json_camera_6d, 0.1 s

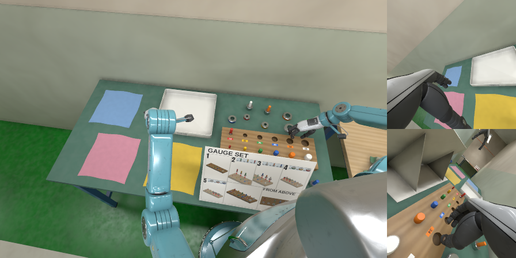R 506 35 999, 0 51 86, -99 -9 6, 30, tips 15 24 125, 21 69 125, 4 69 125. L -126 2 754, 2 52 86, 55 71 -44, 96, tips 15 12 123, 21 -106 124, 4 -106 125. Base. Camera 1834, -2 -52 -86
{"right": {"position": [0.506, 0.035, 0.999], "rotation": [-0.109, 0.854, -0.508, -0.994, -0.094, 0.055], "gripper": 0.030, "thumb": [0.015, 0.024, 0.125], "index": [0.021, 0.069, 0.125], "middle": [0.004, 0.069, 0.125]}, "left": {"position": [-0.126, 0.002, 0.754], "rotation": [0.832, -0.483, 0.274, 0.554, 0.706, -0.441], "gripper": 0.096, "thumb": [0.015, 0.012, 0.123], "index": [0.021, -0.106, 0.124], "middle": [0.004, -0.106, 0.125]}, "base": [0.000, 0.000, 0.000]}

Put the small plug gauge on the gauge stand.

{"right": {"position": [0.533, 0.054, 0.989], "rotation": [-0.083, 0.853, -0.515, -0.996, -0.067, 0.051], "gripper": 0.030, "thumb": [0.015, 0.024, 0.124], "index": [0.021, 0.069, 0.126], "middle": [0.004, 0.069, 0.125]}, "left": {"position": [-0.126, 0.002, 0.754], "rotation": [0.832, -0.482, 0.274, 0.555, 0.706, -0.440], "gripper": 0.096, "thumb": [0.015, 0.012, 0.123], "index": [0.021, -0.106, 0.124], "middle": [0.004, -0.106, 0.125]}, "base": [0.000, 0.000, 0.000]}
